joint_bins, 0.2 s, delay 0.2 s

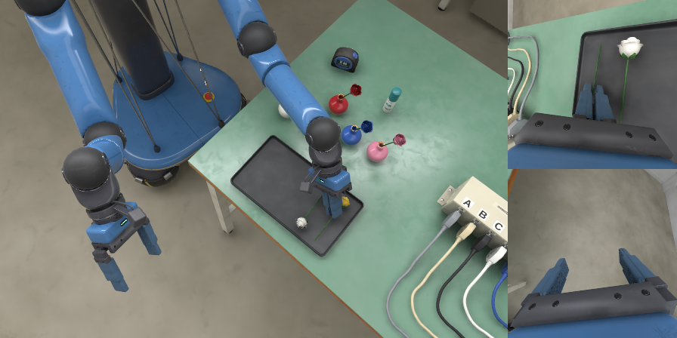R joints 15 53 98 0 -106 133, 713 -388 228, 68 -18 -71, 32 -79 52, 94. L joints -11 60 44 6 -67 104, 845 52 27, 57 -20 -80, -82 -13 -56, 9. Torso joints 453. Camera 966 -283 1099, -29 21 -93, 62 79 -1

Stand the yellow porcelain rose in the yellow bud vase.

128 128 128 128 128 128 255 128 128 128 128 128 128 0 128
